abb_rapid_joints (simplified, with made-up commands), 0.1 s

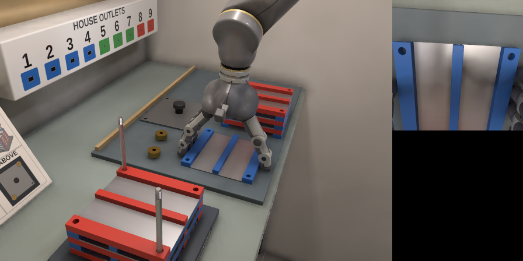R joints 33 37 35 112 -44 45 -3, 567 -38 33, 3 1 -100, 97 23 3, 152, tips 0 -96 173, 30 88 178, 0 87 178, -30 87 178. Torso joints 764. Base. Camera 270 530 462, 47 -72 -51, -82 -57 4
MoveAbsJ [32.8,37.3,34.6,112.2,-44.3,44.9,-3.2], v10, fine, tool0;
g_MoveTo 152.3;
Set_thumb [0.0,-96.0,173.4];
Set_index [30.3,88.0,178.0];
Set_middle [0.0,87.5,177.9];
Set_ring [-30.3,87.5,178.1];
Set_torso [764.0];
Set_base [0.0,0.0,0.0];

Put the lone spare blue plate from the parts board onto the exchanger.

g_MoveTo 139.5;
Set_thumb [0.0,-61.6,183.4];
Set_index [30.3,67.3,184.1];
Set_middle [0.0,66.5,183.9];
Set_ring [-30.3,66.5,184.1];
